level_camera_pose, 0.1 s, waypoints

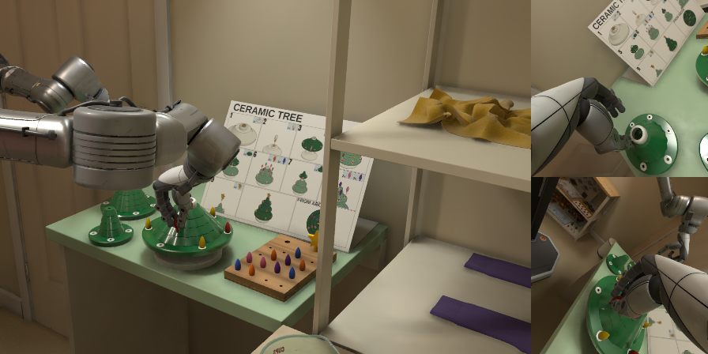R -169 538 1130, 5 97 22, -82 -8 57, 3, tips 17 41 134, 25 62 135, 6 60 135, -11 47 61. L -335 503 1439, 0 100 0, -82 0 -57, 43, tips 14 -21 134, 26 -80 136, 7 -80 135, -11 -43 71. Base. Camera 655, 1 36 93, 100 -2 0
R458634532505597522418492557003t500500500i500500500m500500500r500500500 L416626610500600500418500443043t500500500i500500500m500500500r500500500 B500500500

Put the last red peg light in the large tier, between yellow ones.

R450637532501597522410491544000t498509497i500497499m500497498 Li500499499
